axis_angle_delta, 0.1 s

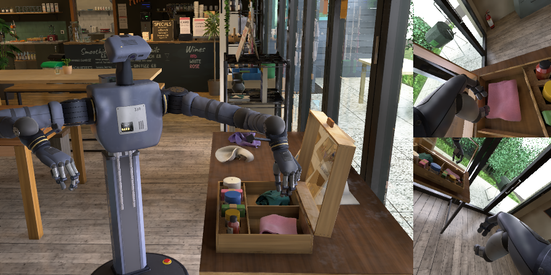R 482 -329 224, 15 9 -98, 81 57 17, 27, tips 15 26 124, 23 68 125, 6 67 125, -10 40 66, -22 40 59. L 722 320 156, -7 -2 -100, -99 8 7, 20, tips 15 -30 124, 23 -64 125, 6 -64 125, -10 -40 66, -21 -39 59. Base. Camera 1738 -477 743, -85 43 -30, 46 89 -2

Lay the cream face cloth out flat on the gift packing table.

right position: 0.0 0.0 0.0; gripper: 2.7; thumb: 0.0 0.0 0.0; index: 0.0 0.0 0.0; middle: 0.0 0.0 0.0; ring: 0.0 0.0 0.0; little: 0.0 0.0 0.0
left position: -0.1 0.3 0.5; rotation: -0.03 0.14 0.99 7.1; thumb: 0.0 0.0 0.0; index: 0.0 0.0 0.0; middle: 0.0 0.0 -0.1; ring: 0.0 0.0 0.0; little: 0.0 0.0 0.1
base: 0.0 0.0 0.0
